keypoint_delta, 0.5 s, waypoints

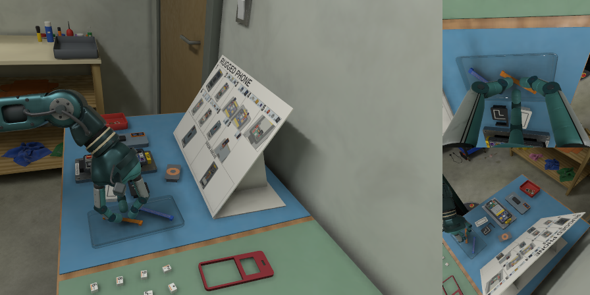R -163 466 511, 10 100 -1, -98 10 14, 15, tips 0 -16 153, 14 8 152, -14 8 152. Base. Camera 498, 5 49 87, 100 -9 0

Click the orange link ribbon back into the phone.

R499510501506498499497500499i500500500m500500500 B500500500
